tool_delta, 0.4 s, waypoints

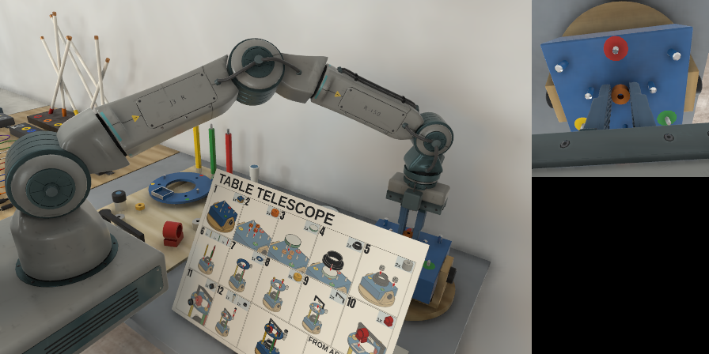R 313 498 729, -1 100 0, 82 1 -57, 20. Base. Camera 619, 0 45 89, 100 -1 0

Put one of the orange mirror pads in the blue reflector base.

R500500509500500500496 B500500500
